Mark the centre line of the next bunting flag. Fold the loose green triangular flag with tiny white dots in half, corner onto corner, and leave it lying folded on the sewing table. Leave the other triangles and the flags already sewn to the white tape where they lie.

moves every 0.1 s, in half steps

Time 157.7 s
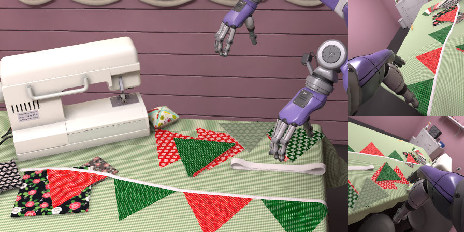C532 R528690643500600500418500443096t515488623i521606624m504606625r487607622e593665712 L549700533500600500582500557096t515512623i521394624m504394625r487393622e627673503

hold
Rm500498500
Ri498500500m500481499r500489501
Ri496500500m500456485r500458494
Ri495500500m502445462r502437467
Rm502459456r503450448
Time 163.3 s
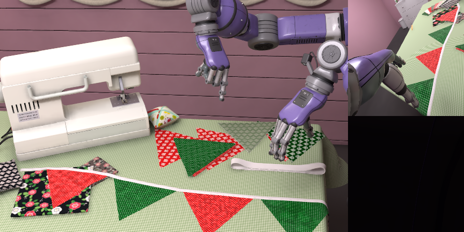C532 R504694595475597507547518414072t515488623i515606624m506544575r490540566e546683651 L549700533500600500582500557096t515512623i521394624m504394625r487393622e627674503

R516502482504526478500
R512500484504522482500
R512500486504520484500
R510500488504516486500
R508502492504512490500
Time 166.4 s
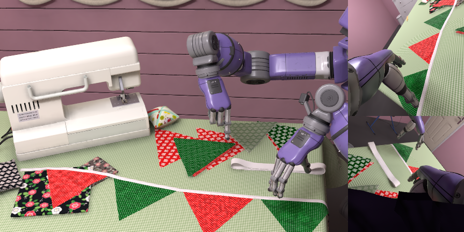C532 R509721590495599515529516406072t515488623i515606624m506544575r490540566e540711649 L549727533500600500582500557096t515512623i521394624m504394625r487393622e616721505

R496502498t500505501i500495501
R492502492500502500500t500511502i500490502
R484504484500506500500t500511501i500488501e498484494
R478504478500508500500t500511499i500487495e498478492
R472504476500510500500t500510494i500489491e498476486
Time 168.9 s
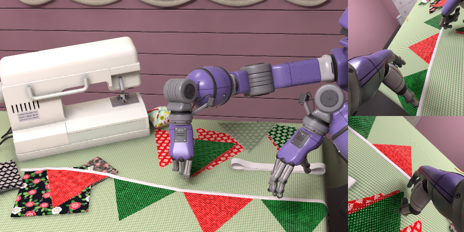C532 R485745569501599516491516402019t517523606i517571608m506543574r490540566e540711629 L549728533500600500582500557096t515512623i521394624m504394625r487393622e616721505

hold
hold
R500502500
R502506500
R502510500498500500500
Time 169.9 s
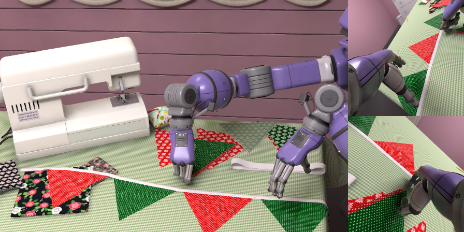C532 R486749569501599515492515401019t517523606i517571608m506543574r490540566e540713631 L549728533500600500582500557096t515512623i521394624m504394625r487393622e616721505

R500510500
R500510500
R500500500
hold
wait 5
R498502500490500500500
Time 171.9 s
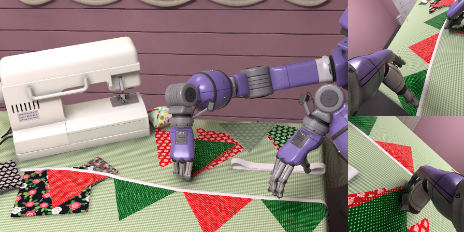C532 R485750571500600505492505400006t518532606i518562608m506543574r490540566e540717637 L549728533500600500582500557096t515512623i521394624m504394625r487393622e616721505

R500502506t500503500i501495500
R502504506i501495500
R502504506t500503500i501495500
R500504504t500503500i500495500
Ri500496500
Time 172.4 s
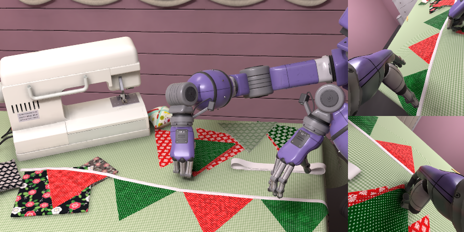C532 R486751572500600504492504400000t518536606i519555607m506543574r490540566e540718639 L549728533500600500582500557096t515512623i521394624m504394625r487393622e616721505

R500504502t500502500i500496500
Rt500503500i501496500
Rt500503500i501496500
Rt500504500i501495499
Rt500499500i500498499
R498498502t500503498i500497498m500500499r500500499
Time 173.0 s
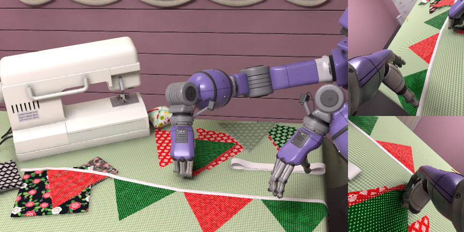C532 R486750572500600504492504400000t517536607i519552608m506543574r490540566e540718639 L549728533500600500582500557096t515512623i521394624m504394625r487393622e616721505

R496492508t501506497i501495497m500500497r500500497
R496482518t501508497i501493496
R494468526496500498500t501507497m500500497r500500497
R493460530492500498500m500500497r500500497
R491460536488500496500m500500497
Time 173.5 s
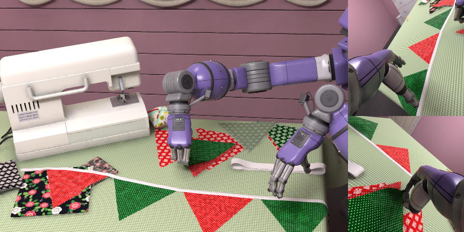C532 R484743578501600501492501400000t517538606i519552608m506544570r490540562e540715642 L549728533500600500582500557096t515512623i521394624m504394625r487393622e616721505

R489462544486500496500m500500497r500500497
R485468552484500496500m500500497
R485474554486500496500m500500497r500501497
R491488534492500498500m500500497r500501497
R498496510m500500497
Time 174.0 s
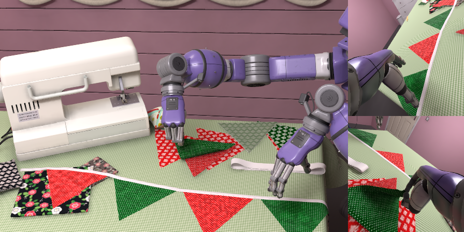C532 R481737589504599490492490401000t517538606i519552608m506544565r490541557e540713648 L549728533500600500582500557096t515512623i521394624m504394625r487393622e616721505

R500500500500500500500m500501498r500501498
R500500500m500501498
R498500506498500500500m500501499r500502499
R493502532492500498500
R487506556484502496500
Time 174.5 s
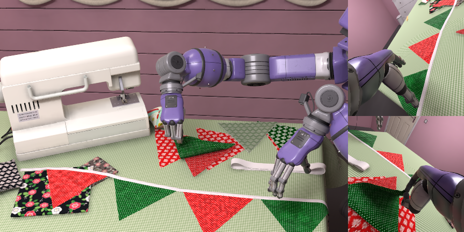C532 R480737594505599485491486401000t517538606i519552608m506545563r490543556e541714650 L549728533500600500582500557096t515512623i521394624m504394625r487393622e616721506

R485516566480502494500
R485528562482500496500
R487534550486500498500
R489536542490500498500
R493534534494500498500
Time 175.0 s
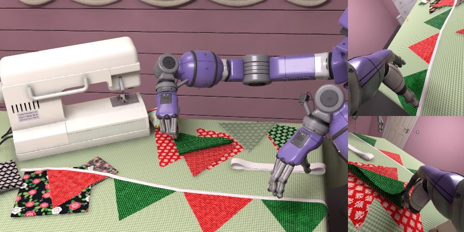C532 R477745607508596471490472404000t517538606i519552608m506545563r490544555e542717656 L549728533500600500582500557096t515512623i521394624m504394625r487393622e616721505

R494528524496500498500
R496514514t501503498i501498498m500500502r500499503
Rt500498499i499505499m500499507r500499505
R500500498t500495500i499510500m500500507r500497508
Rt500494500i498510500m500499505r500499506
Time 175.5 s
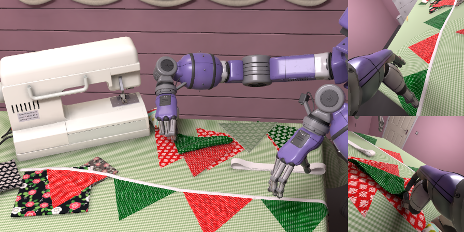C532 R476747610508595470490471405002t517535606i518559608m506544569r490541562e542718656 L549728533500600500582500557096t515512623i521394624m504394625r487393622e616721506

Rm500500502r500499505
Ri500502500m500500502r500499503
Rm500500502r500499502
R500496500t500497500i500502500m500500502
R500486502m500500502
R504474502502500500500t500498501m500500502
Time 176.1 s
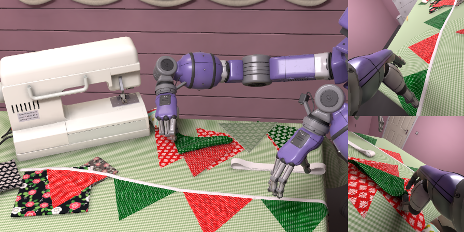C532 R476746610508595470490471405009t518530606i518564608m506544573r490540566e542717656 L549728533500600500582500557096t515512623i521394624m504394625r487393622e616721505

R520458496510506502500
R538448485516510502500
R560462477518512504500
R571482471520512504500t500503500i500497500
R579504469520512502500t500502499i500498499
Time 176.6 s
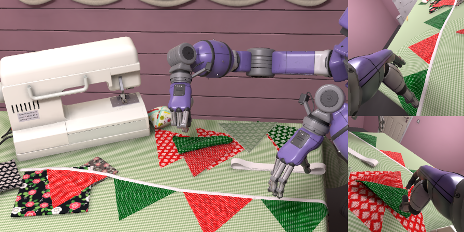C532 R488737606503599484482485403009t518530607i518564608m506544574r490540566e548717670 L549728533500600500582500557096t515512623i521394624m504394625r487393622e616721505

R575522471518512502500t500505498i500496498m500500498r500500498
R562544475518512502500t500499500i500499500m500500501r500501500
R544556481518512502500t500501499i500498500m499500500r500500499
R524548490t500503499i500496499m500500497r500500497
R508528498t500499500i500500501m500500501r500500501
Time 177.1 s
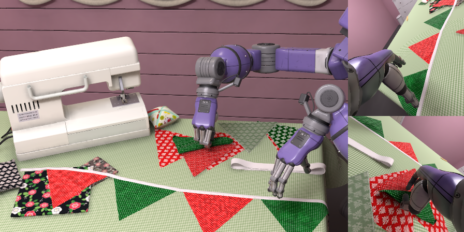C532 R502747601500600500472500404004t518533605i518560607m506544573r490540564e552718679 L549728533500600500582500557096t515512623i521394624m504394625r487393622e616721506

R500516500500500500500t500499501
R500510498m500500502
R500504498t500500501m500500501
hold
hold
hold
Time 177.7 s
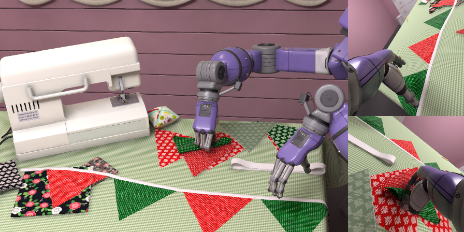C532 R502750601500600500472500404005t518532607i518562608m506543574r490541566e553719679 L549728533500600500582500557096t515512623i521394624m504394625r487393622e616721505

R500482500500496500500t500497500i500503500
R502464502500494500500
R506444504500490500500t500492500i499507500
R514430508500488500500t499489501i498511500
R524422514500486500500t498487503i497515503
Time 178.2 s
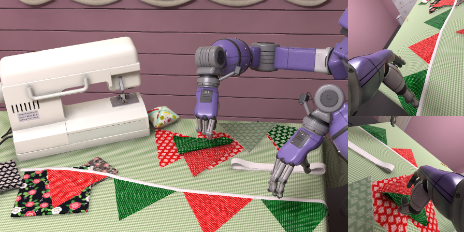C532 R504736602500600499480500402020t517522607i517572608m506543575r490541566e551716677 L549728533500600500582500557096t515512623i521394624m504394625r487393622e616721506

R534424521500486500500t496484511i498515510
R546430527500484500500t498488509i499511509
R555440531500484500500t498493506
R559450533500486498500
R557464531502488498500
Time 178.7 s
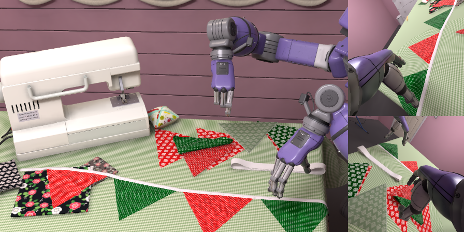C532 R518720610500600500494500400041t514508617i515585618m506543575r490541566e554710683 L549728533500600500582500557096t515512623i521394624m504394625r487393622e616721505

R546476527502490498500t501500500
R532488519500492498500
R516494510
hold
hold
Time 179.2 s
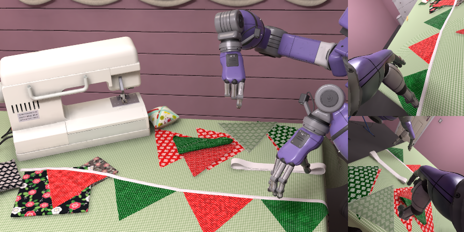C532 R524717613500600500498500400041t515509617i515585618m506543575r490541566e558708687 L549728533500600500582500557096t515512623i521394624m504394625r487393622e616721505

hold
hold
hold
hold
hold
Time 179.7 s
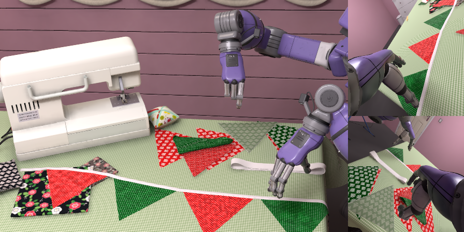C532 R524717613501600500498500400041t515509617i515585618m506543575r490541566e558708687 L549728533500600500582500557096t515512623i521394624m504394625r487393622e616721506

done
